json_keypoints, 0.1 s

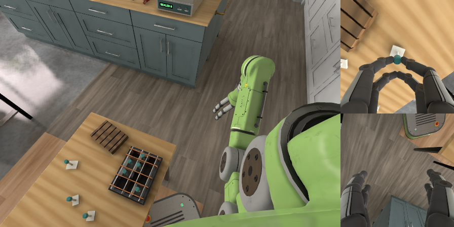R 384 -413 973, 0 0 -100, 19 98 0, 126, tips 18 -74 147, 18 74 147, -18 74 147, -18 -74 147. L 194 493 824, 0 0 -100, 4 100 0, 11, tips 18 13 146, 18 -14 146, -18 -5 143, -18 5 143. Base. Camera 97 -22 1591, 51 -17 -84, -32 -95 0
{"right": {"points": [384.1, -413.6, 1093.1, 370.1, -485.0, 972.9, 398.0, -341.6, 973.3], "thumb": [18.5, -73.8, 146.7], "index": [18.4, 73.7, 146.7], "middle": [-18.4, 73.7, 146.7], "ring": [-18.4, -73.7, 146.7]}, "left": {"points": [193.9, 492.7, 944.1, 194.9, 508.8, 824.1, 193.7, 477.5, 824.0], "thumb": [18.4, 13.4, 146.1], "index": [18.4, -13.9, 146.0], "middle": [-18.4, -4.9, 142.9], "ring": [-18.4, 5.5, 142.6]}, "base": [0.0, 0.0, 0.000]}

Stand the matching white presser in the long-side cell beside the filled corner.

{"right": {"points": [384.1, -413.9, 1093.1, 370.1, -485.2, 972.8, 398.0, -341.7, 973.3]}, "left": {"points": [194.1, 492.0, 974.7, 194.8, 502.4, 854.8, 194.0, 482.4, 854.7], "thumb": [18.4, -6.4, 137.2], "index": [18.4, 14.2, 131.9], "middle": [-18.4, 13.1, 132.4], "ring": [-18.4, -11.8, 133.4]}, "base": [0.1, 0.1, -0.001]}
